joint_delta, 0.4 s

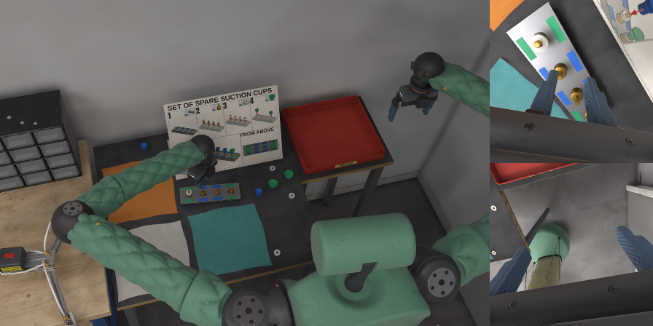R joints 132 74 -115 120 -72 99 -135, 600 -434 1270, 0 0 -100, 0 -100 0, 110. L joints 90 49 -105 110 84 -75 101, 721 216 928, 0 0 -100, 63 -78 0, 34. Torso joints 735. Base. Camera -329 409 2602, 54 -18 -82, -26 -96 4

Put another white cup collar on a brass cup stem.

R500500505500502504502500 L503416503475508497455500 T496 B500500500
